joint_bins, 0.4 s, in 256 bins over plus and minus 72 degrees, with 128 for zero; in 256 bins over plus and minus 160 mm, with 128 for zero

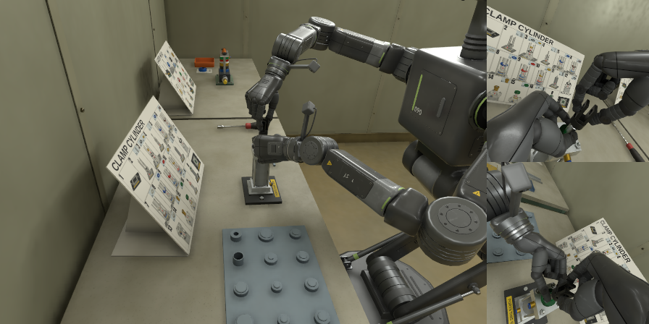R joints 108 31 -98 93 89 -53 22, 544 -35 229, 2 2 -100, 72 69 3, 7, tips 14 30 124, 16 60 126, 7 45 63, -10 42 56, -22 42 51. L joints 65 37 -71 102 49 -27 95, 543 -30 180, 0 -91 -42, -100 0 0, 2, tips 16 -34 124, 16 -58 125, 6 -45 63, -10 -43 56, -22 -42 51. Torso joints 275. Base. Camera 683 778 614, -9 -85 -53, -100 9 2

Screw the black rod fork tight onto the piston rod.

143 112 114 133 106 99 222 0 129 128 128 128 128 128 128 128 128 128 129 127 128 128 128 129 128 128 129 128 127 128 0 128 128 128 128 128 128 128 128 128 128 128 128 128 128 128 125 128 128 128
